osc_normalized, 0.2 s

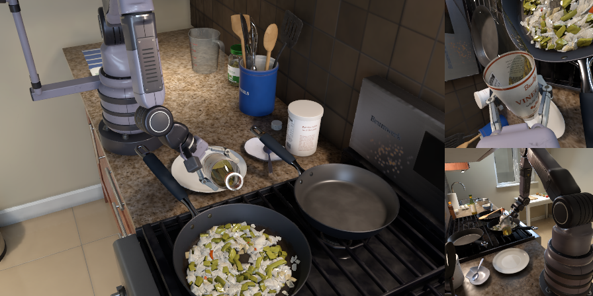R 438 88 147, 16 65 -74, 18 -76 -62, 59. Camera 1083 -213 714, -74 34 -58, 42 91 0

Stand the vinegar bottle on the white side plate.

[-0.048, 0.017, 0.017, -0.007, -0.179, 0.058, -0.07]
